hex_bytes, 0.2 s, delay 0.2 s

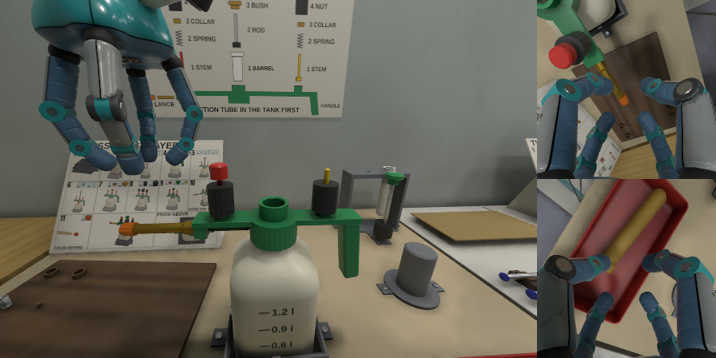R 332 210 106, -46 89 4, 10 1 100, 43, tips 0 -29 123, 28 0 123, 0 28 123, -28 0 123. L -115 29 169, -1 100 -1, 34 -1 -94, 38, tips 0 26 123, 26 0 123, 0 -25 123, -26 0 123. Base. Head 2 17. Camera 319, 0 30 96, 100 0 0

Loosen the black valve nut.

800800800800800800A7F800800800800800800800800800800800800A8774D7F17FE804BEBB31800800800800800800800800800800800800800800800800800
